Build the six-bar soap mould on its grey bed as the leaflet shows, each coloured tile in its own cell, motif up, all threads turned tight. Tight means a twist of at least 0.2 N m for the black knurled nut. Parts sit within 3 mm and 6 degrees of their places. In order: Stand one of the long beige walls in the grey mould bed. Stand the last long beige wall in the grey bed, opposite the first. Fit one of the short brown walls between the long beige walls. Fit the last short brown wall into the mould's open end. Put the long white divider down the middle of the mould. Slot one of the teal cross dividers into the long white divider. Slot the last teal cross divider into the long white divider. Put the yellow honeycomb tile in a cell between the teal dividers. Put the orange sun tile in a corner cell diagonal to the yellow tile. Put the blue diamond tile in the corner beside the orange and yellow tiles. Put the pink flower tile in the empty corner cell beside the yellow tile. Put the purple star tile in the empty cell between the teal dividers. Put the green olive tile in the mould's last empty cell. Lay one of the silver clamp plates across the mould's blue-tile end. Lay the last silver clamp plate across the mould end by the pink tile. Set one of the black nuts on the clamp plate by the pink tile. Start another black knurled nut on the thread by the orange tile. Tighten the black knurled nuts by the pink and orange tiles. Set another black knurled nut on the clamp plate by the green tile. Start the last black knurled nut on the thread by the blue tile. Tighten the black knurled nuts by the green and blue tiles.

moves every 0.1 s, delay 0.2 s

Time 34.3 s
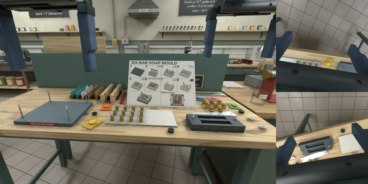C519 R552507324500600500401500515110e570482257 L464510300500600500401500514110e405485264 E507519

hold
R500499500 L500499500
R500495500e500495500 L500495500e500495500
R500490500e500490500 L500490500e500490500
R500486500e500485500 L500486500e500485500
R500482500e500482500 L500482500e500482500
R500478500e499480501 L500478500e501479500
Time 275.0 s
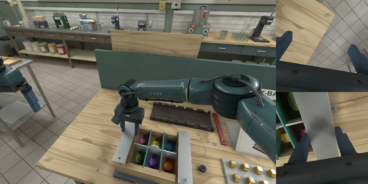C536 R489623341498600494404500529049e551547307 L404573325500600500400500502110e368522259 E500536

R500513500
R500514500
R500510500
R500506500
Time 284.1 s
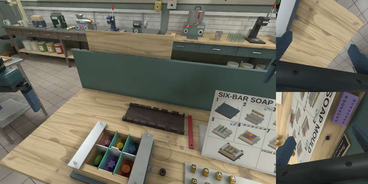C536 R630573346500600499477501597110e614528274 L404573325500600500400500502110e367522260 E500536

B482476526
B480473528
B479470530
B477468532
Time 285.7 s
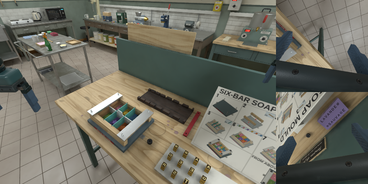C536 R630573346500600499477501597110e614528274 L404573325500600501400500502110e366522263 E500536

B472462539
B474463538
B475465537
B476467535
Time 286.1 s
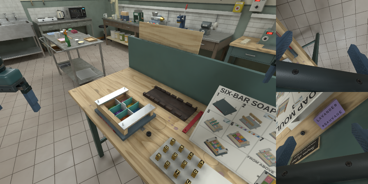C536 R630573346500600499477501597110e614528274 L404573325500600501400500502110e367522262 E500536

B477469533
B478471530
B480473528
B482475525
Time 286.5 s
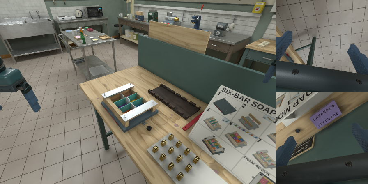C536 R630573346500600499477501597110e614528274 L404573325500600501400500502110e367522262 E500536

B484479522
B486482519
B489485516
B491487513
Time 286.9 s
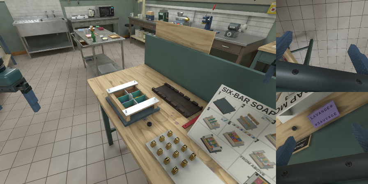C536 R630573346500600499477501597110e614528274 L404573325500600501400500502110e367522261 E500536

B493491510
B495494506
B498497503
hold
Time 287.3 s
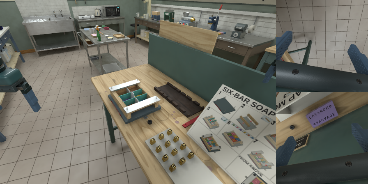C536 R630573346500600499477501597110e614528274 L404573325500600501400500502110e367522259 E500536

hold
hold
hold
R503502495500500500460
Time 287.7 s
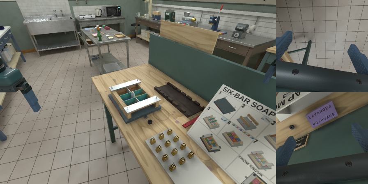C536 R630573346500600499477501597110e615528274 L404573325500600500400500502110e368522259 E500536

R507508491500499501460
R512517483499498502460
R517525475499497503460
R523533467499496504460
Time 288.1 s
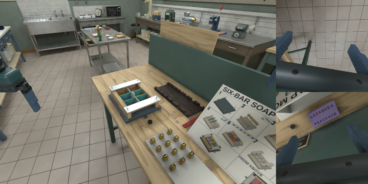C536 R632575343500600499476501597091e616529272 L404573325500600500400500502110e368522259 E500536

R527539462498496504463
R529542459498496504500
R529543458498495505500
R528543458499495505500
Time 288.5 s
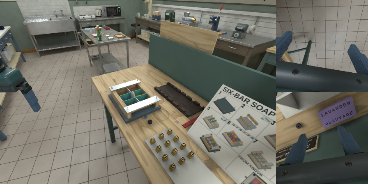C536 R642590329494600496470502596055e623535260 L404573325500600500400500502110e368522259 E500536

R528543460499496504500
R526542463499496504500
R522540469499497504500
R516539476499498502500
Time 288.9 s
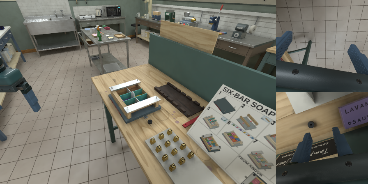C536 R654608310488599494464501593041e628541248 L404573325500600500400500502110e368522259 E500536

R511538484499498501500
R506532492
R502526497
R500518500
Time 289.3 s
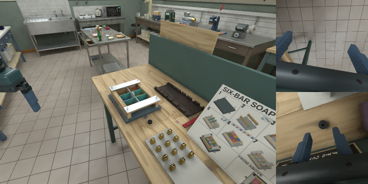C536 R660625301485599492460501592041e628545247 L404573325500600500400500502110e368522259 E500536

R500511500
hold
R500501500
R500500501
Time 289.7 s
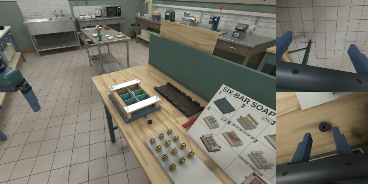C536 R660632300485599492460502592041e627548250 L404573325500600500400500502110e368522259 E500536

hold
hold
Re499495503
hold
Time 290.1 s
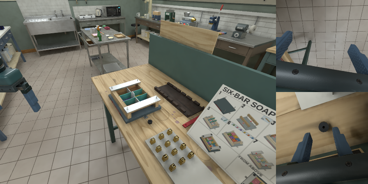C536 R660632300485599492460502592041e627548250 L404573325500600500400500502110e368522259 E500536

Re499493505
hold
Re499492506
hold
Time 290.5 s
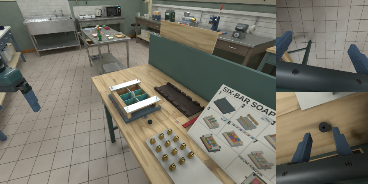C536 R660632300485599492460502592041e627546251 L404573325500600500400500502110e368522259 E500536

Re498493506
Re498492507
hold
hold
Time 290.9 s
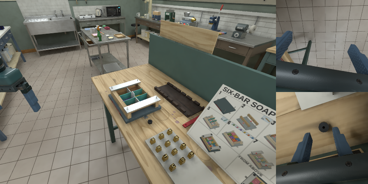C536 R660632300485599492460501592041e626543253 L404573325500600500400500502110e368522259 E500536

hold
R500504500
R500509500
R500515501
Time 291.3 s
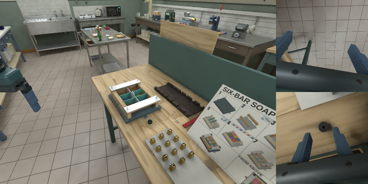C536 R660632301485599492460501592041e626542254 L404573325500600500400500502110e368522259 E500536

R500520500500501501500e496516507
R499523501
R500522500
R500518501501500500500
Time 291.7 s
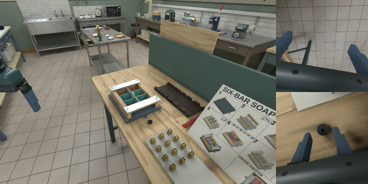C536 R660639301484598492461501592041e625546257 L404573325500600500400500502110e368522259 E500536

R500515500
R500511500e498511502
R500507500e499508499
Re500504498
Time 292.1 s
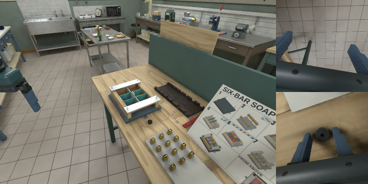C536 R660646301484598493461501592041e623552261 L404573325500600500400500502110e368522259 E500536

hold
R500500500
R500500501500500500460
hold
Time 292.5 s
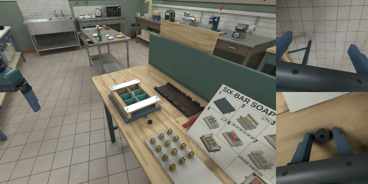C536 R660648301484598493461501592041e623554260 L404573325500600500400500502110e368522259 E500536

hold
hold
hold
hold
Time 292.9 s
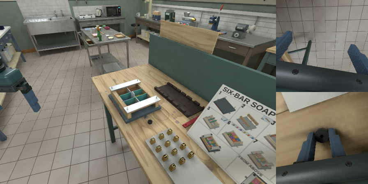C536 R660648301484598493461501592026e623555261 L404573325500600500400500502110e368522259 E500536

R500494500
R500485499
R500473499e510486481
R500463499
R501456499
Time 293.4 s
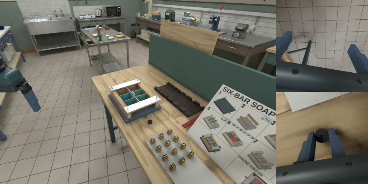C536 R660644301484598493461501592026e624552259 L404573325500600500400500502110e368522259 E500536

R501454500
R501454500
R500455499
R500455499
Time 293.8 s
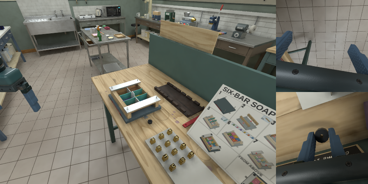C536 R661625301484599493461500592026e628545249 L404573325500600500400500502110e368522259 E500536

R500454499
R500454499
R500455500
R500455500
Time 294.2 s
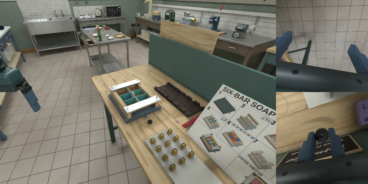C536 R661605301484598493462500592026e629541242 L404573325500600500400500502110e368522259 E500536

R500455500
R500456500499499499500
R500460499
R500470500500500500500
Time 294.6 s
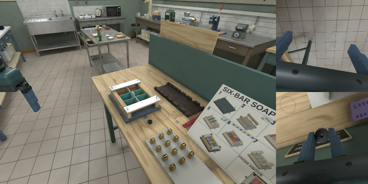C536 R661585301484598493462500592026e629539241 L404573325500600500400500502110e368522259 E500536

R500481500e499491504
R500491500
hold
hold
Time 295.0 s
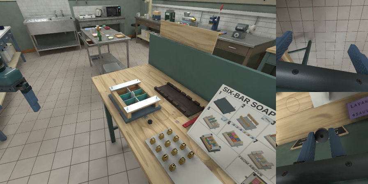C536 R661574301484598493461500592026e629536243 L404573325500600500400500502110e368522259 E500536

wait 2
B501501499
B503503498
B507506495
B511510492
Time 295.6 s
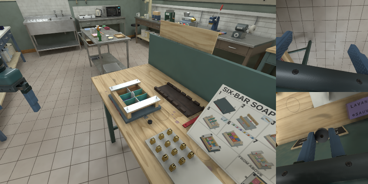C536 R661574301484598493461500592026e628535244 L404573325500600500400500502110e368522259 E500536

B514514490
B517517488
B521519485
B524522482
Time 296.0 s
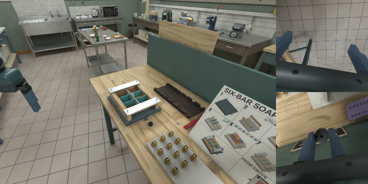C536 R661574301484598493461500592026e629535243 L404573325500600500400500502110e369522257 E500536

B527525481
B529527479
B532529477
B534531475
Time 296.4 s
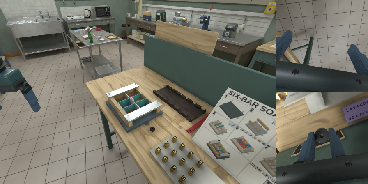C536 R661574301484598493461500592026e630535243 L404573325500600500400500502110e369522256 E500536

B537534474
B538535473
B539536471
B540537470
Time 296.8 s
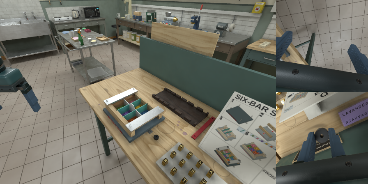C536 R661574301484598493461500592026e630535243 L404573325500600500400500502110e369522256 E500536

B542538470
B542538470
B542538470
B542538470
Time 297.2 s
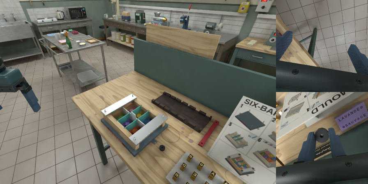C536 R661574301484598493461500592026e630535243 L404573325500600500400500502110e370522255 E500536

B542538470
B541537471
B540537471
B538535473
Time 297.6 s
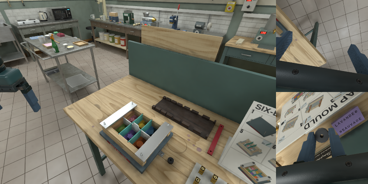C536 R661574301484598493461500592026e630535243 L404573325500600500400500502110e370522255 E500536

B536533474
B534531475
B532530476
B530527479
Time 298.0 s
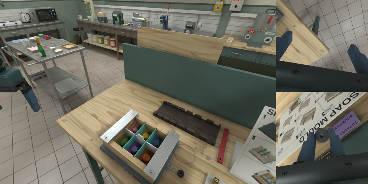C536 R661574301484598493461501592026e630535243 L404573325500600500400500502110e369522256 E500536

B527525481
B524522483
B520519485
B517516487
